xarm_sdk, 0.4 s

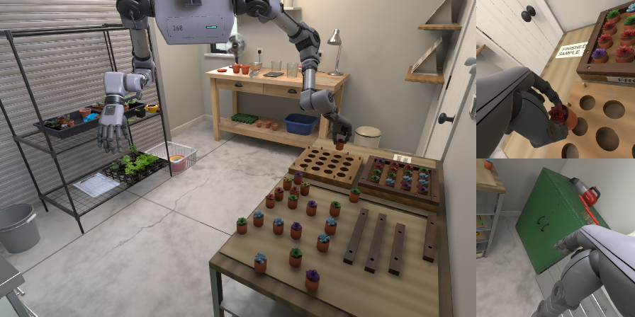R 259 -290 214, 0 0 -100, 100 0 0, 96, tips 15 -12 123, 26 105 124, 5 106 125, -16 106 122, -40 102 103. L 108 596 110, 0 0 -100, 25 -97 0, 16, tips 15 -26 124, 22 -68 126, 5 -45 63, -12 -43 55, -28 -39 51. Base. Camera 1202 89 622, -88 4 -46, 6 100 -2
right.set_servo_cartesian([259.3, -290.2, 214.3, -179.9, 0.3, 90.0])
right.set_gripper_position(850)
right.move_thumb(15.0, -12.0, 123.1)
right.move_index(25.9, 105.4, 124.4)
right.move_middle(5.0, 106.3, 125.3)
right.move_ring(-16.1, 106.2, 121.7)
right.move_little(-39.7, 102.0, 103.2)
left.set_servo_cartesian([108.3, 595.6, 110.0, 179.8, 0.1, 14.6])
left.set_gripper_position(140)
left.move_thumb(14.6, -25.8, 124.3)
left.move_index(22.4, -68.2, 125.7)
left.move_middle(5.0, -45.0, 62.8)
left.move_ring(-11.8, -43.2, 55.5)
left.move_little(-27.6, -39.5, 50.8)
base.move(0.0, 0.0, 0.0)

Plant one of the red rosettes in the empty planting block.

left.set_servo_cartesian([110.5, 594.3, 70.3, 179.8, 0.2, 14.6])
left.set_gripper_position(7)
left.move_thumb(16.9, -37.6, 121.4)
left.move_index(21.4, -56.3, 122.7)
left.move_middle(5.0, -44.8, 63.2)
left.move_ring(-11.6, -43.3, 55.5)
left.move_little(-27.2, -38.7, 51.4)
base.move(-0.1, 0.2, 0.0)
